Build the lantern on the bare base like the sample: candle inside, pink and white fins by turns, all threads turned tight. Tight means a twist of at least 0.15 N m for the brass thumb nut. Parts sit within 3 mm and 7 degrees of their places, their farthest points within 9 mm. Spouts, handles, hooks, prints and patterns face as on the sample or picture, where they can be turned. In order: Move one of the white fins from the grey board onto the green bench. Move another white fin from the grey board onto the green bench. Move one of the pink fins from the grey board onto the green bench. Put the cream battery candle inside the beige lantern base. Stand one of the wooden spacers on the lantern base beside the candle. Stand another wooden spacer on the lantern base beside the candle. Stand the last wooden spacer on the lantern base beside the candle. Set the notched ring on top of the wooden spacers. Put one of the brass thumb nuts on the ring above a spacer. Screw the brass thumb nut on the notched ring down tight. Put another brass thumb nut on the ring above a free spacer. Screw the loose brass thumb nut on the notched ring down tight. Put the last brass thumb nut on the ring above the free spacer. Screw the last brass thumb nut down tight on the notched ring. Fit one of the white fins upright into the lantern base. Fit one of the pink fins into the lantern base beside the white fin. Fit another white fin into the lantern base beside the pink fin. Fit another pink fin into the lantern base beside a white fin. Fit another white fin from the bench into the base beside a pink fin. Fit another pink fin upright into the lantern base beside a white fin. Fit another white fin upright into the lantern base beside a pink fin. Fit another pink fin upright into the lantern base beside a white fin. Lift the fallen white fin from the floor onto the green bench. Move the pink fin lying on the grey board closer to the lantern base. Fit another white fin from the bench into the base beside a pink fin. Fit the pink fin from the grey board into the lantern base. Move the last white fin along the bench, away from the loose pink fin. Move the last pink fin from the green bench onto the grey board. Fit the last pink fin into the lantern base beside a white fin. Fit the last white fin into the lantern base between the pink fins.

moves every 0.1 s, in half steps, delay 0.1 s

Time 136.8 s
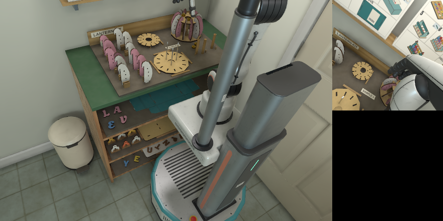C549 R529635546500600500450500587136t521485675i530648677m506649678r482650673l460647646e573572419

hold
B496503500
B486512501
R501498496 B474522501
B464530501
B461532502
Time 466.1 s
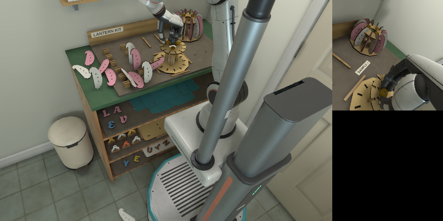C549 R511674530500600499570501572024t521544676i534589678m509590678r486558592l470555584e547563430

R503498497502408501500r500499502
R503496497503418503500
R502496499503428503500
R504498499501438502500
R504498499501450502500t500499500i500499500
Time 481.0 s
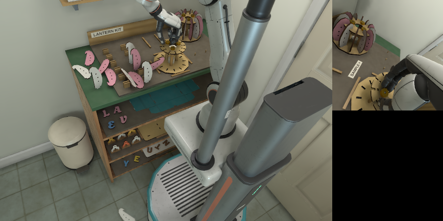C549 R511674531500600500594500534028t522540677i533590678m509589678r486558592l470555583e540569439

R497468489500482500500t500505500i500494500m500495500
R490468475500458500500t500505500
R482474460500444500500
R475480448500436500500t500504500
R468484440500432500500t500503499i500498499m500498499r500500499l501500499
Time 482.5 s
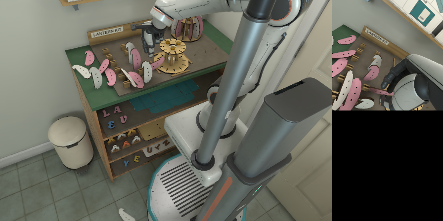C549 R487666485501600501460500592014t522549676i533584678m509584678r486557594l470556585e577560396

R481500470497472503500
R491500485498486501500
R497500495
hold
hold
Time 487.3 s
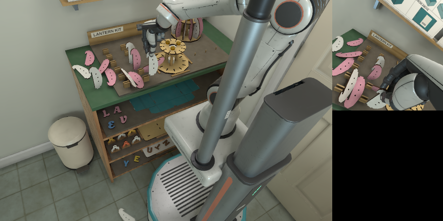C549 R495663486499600500470499595001t522556676i533579678m509577678r486560580l469559573e582562390

R606500547504564499500
R611500548505568497500
R609502550503570495500
R606502551503572495500
R598504553504572493500
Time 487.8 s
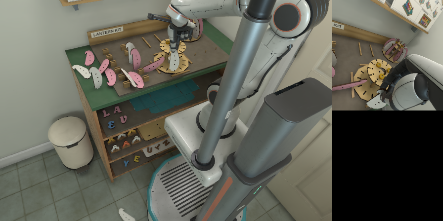C549 R523663499499600503531497595001t522556676i533579678m509577678r486560580l469559573e578561389

R573506553504568493500
R541510548504558493500
R513510539502536492500
R493508527502516494500
R490504514
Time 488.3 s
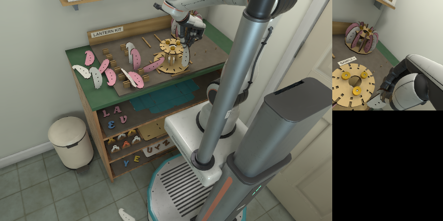C549 R533665511505600505568494573001t522556676i533579678m509577678r486560580l469559573e566558404

hold
hold
hold
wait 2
R500500500
R498502501499500502500
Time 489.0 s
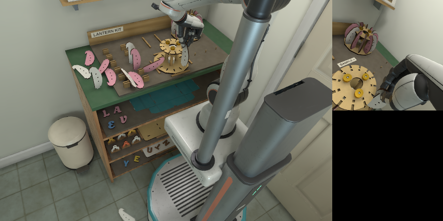C549 R532665511505600505568493573001t522556676i533579678m509577678r486560580l469559573e566558405

R497504503
R497506503
R497510503
R497510503
R502498499
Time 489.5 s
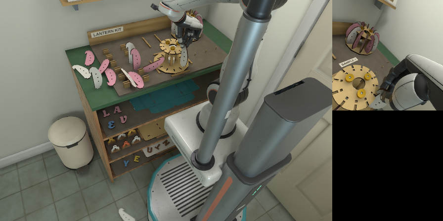C549 R531667512505600505568493573001t521556676i533579678m509577678r486560580l469559573e564558407

hold
R502498499
hold
Rt501516495i498491497r499501499
hold
Rt501518494i498490497m499490495
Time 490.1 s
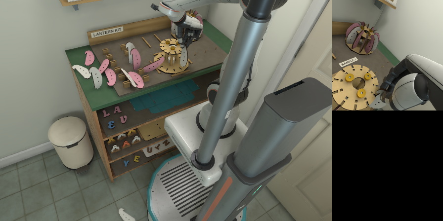C549 R531667512505600505568493573001t521556676i533579678m509577678r486561579l469559573e565558407

R502502501t503529488i498485494m499485492r500500501
R500506500t504534485i497483493m499483491r500501500
R500510500i497483493m499482491
R499512502t504534485
R497514503499500502500
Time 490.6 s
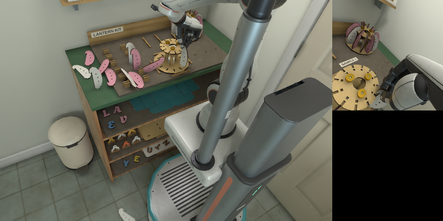C549 R531668512505600505568493573000t522557676i534578677m509577678r486561580l469559573e564558408

R497514503
R497514503
R497514503
R497514503
hold
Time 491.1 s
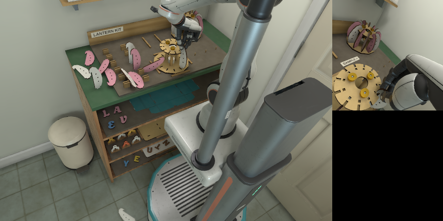C549 R530671513504600505568494573000t521557676i534578678m509577678r486561580l469559573e563559410

hold
hold
R500504500502500501500
R500506500503500503500
hold
R500506500501500502500
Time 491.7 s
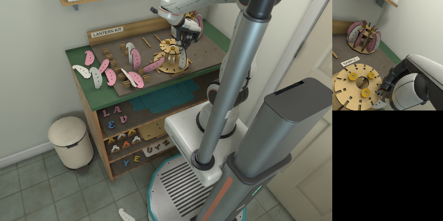C549 R530671513503600506568494573000t521557676i534578678m509577678r486561580l469559573e563559409

R498508501
hold
hold
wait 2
R500504500499500502500
hold
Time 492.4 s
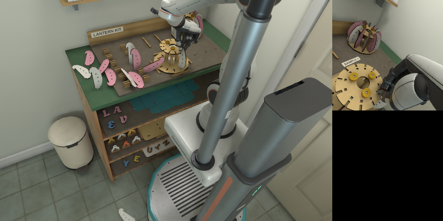C549 R530672513502600506568494573000t521557676i534578678m509577678r486561580l469559573e562559410

R502506501501502502500
R500510500
R500512500
R501516498
R501520498
